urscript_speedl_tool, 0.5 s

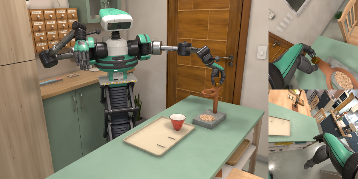R -269 278 1283, 0 100 0, 24 0 -97, 96, tips 15 -12 123, 21 106 124, 4 106 125, -13 107 122, -28 104 102. L 492 440 1414, 0 100 -1, -92 0 -38, 34, tips 14 -22 124, 24 -72 125, 7 -71 125, -10 -40 66, -21 -39 59. Base. Camera 674, -1 31 95, 100 3 0

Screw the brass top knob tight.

speedl(in_tool([0.000, 0.000, 0.000, 0.00, 0.00, 0.00]), a=5) # right
rq_move(0) # right
set_thumb([0.000, 0.000, 0.000]) # right
set_index([0.000, 0.000, 0.000]) # right
set_middle([0.000, 0.000, 0.000]) # right
set_ring([0.000, 0.000, 0.000]) # right
set_little([0.000, 0.000, 0.000]) # right
speedl(in_tool([0.001, 0.000, 0.001, 0.00, 0.00, 0.14]), a=5) # left
rq_move(192) # left
set_thumb([0.001, -0.006, 0.000]) # left
set_index([0.000, 0.012, 0.000]) # left
set_middle([0.000, 0.016, 0.000]) # left
set_ring([0.000, 0.000, 0.000]) # left
set_little([0.000, 0.000, 0.000]) # left
set_base([0.000, 0.000, 0.000])
